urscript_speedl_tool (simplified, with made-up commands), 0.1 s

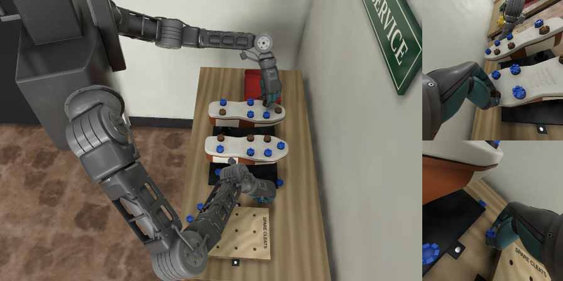R 172 1090 587, 2 100 0, 99 -2 10, 9, tips 15 29 124, 15 63 125, 7 44 68, -10 40 60. L 204 939 925, 0 100 0, -32 0 95, 10, tips 15 -29 124, 17 -62 126, 7 -44 69, -10 -41 61. Base. Camera 1107, -1 79 62, 100 1 0

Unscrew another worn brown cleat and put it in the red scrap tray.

right: speedl(in_tool([0.000, 0.000, 0.000, 0.00, 0.00, 0.00]), a=5)
right: rq_move(255)
right: set_thumb([0.000, 0.000, 0.000])
right: set_index([0.000, 0.000, 0.000])
right: set_middle([0.000, 0.001, -0.014])
right: set_ring([0.000, 0.007, -0.010])
left: speedl(in_tool([0.000, 0.000, 0.000, 0.00, 0.01, -0.84]), a=5)
left: rq_move(255)
left: set_thumb([0.000, 0.000, 0.000])
left: set_index([0.000, 0.000, 0.000])
left: set_middle([0.000, 0.000, -0.010])
left: set_ring([0.000, -0.005, -0.016])
set_base([0.000, 0.000, 0.00])
